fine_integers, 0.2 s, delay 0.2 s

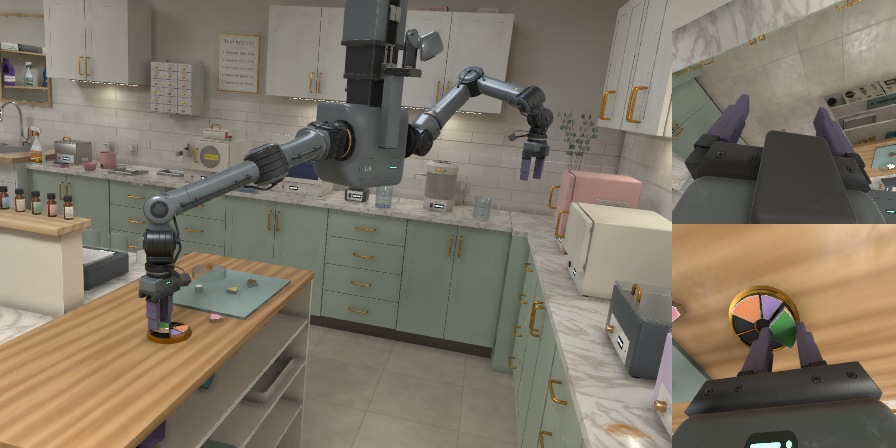R 92 -813 927, 0 0 -100, 38 -93 0, 34. L 400 473 1279, 0 0 -100, 0 -100 0, 94. Base. Camera 1268 -1430 1506, -67 70 -23, 71 70 8
9165,-81271,92669,30819,6078,-7,3418,40023,47258,127922,31413,-3,3,9400,0,0,0

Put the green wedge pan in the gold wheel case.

9173,-81264,92502,30824,6045,-18,2422,40037,47257,127946,31414,-3,3,9400,-12,21,1
